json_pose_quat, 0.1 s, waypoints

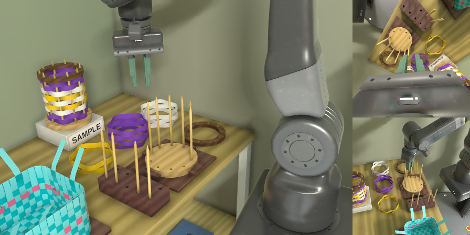R 460 -57 246, 1 0 -100, 82 57 1, 20. Camera -23 680 613, 41 -78 -47, -89 -45 -4
{"arm": {"position": [0.460, -0.057, 0.246], "rotation": [0.004, 0.462, 0.887, 0.001], "gripper": 0.020}}

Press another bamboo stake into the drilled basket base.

{"arm": {"position": [0.460, -0.004, 0.237], "rotation": [0.001, 0.463, 0.886, 0.002]}}
